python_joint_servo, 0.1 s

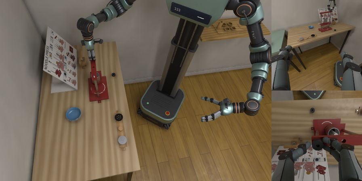R joints 12 43 92 43 -104 -40, 465 -467 272, 0 0 -100, 75 67 0, 31, tips 0 -25 145, 12 24 146, -12 24 147. L joints -7 43 83 111 -73 -13, 445 301 255, 29 -86 -41, -96 -27 -11, 126, tips 0 75 145, 12 -74 147, -12 -74 147. Torso joints 927. Base. Camera 1066 151 1152, -49 -23 -84, -49 87 5
right.servo_j([0.218, 0.743, 1.606, 0.751, -1.812, -0.703])
right.gripper.move(0.031)
right.move_thumb(0.000, -0.025, 0.145)
right.move_index(0.012, 0.024, 0.146)
right.move_middle(-0.012, 0.024, 0.147)
left.servo_j([-0.114, 0.745, 1.441, 1.945, -1.271, -0.225])
left.gripper.move(0.126)
left.move_thumb(0.000, 0.075, 0.145)
left.move_index(0.012, -0.074, 0.147)
left.move_middle(-0.012, -0.074, 0.147)
torso.move(0.927)
base.move(0.000, 0.000, 0.000)

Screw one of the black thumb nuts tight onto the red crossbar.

right.servo_j([0.223, 0.741, 1.599, 0.748, -1.814, -1.196])
right.gripper.move(0.032)
right.move_thumb(0.000, -0.024, 0.145)
